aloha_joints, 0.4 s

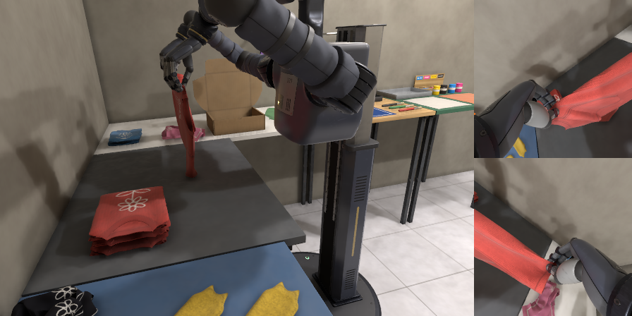R joints 60 89 -24 113 -90 90 -158, 429 -436 326, 0 0 -100, 100 1 0, 0, tips 20 47 121, 23 61 127, 5 51 123, -13 50 122, -28 52 109. L joints 124 10 -87 107 88 -94 98, 424 -61 327, 0 0 -100, -100 -2 0, 0, tips 16 -44 122, 20 -59 125, 3 -57 125, -13 -52 121, -28 -54 109. Torso joints 636. Base. Camera 484 847 457, -21 -90 -38, -97 25 -5
[2.163, 0.174, -1.525, 1.866, 1.532, -1.632, 1.703, 0.00, 0.016, -0.044, 0.122, 0.020, -0.059, 0.125, 0.003, -0.057, 0.125, -0.013, -0.052, 0.121, -0.028, -0.054, 0.109, 1.053, 1.557, -0.414, 1.967, -1.578, 1.567, -2.753, 0.00, 0.020, 0.047, 0.121, 0.023, 0.061, 0.127, 0.005, 0.051, 0.123, -0.013, 0.050, 0.122, -0.028, 0.052, 0.109, 0.636, 0.000, 0.000, 0.000]

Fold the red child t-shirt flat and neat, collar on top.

[2.092, 0.177, -1.607, 1.813, 1.437, -1.554, 1.655, 0.00, 0.021, -0.076, 0.102, 0.019, -0.036, 0.115, 0.005, -0.046, 0.119, -0.013, -0.052, 0.121, -0.028, -0.055, 0.109, 1.013, 1.452, -0.459, 1.910, -1.700, 1.520, -2.764, 0.00, 0.021, 0.078, 0.101, 0.019, 0.034, 0.115, 0.005, 0.044, 0.120, -0.013, 0.050, 0.122, -0.028, 0.052, 0.109, 0.636, 0.000, 0.000, 0.000]
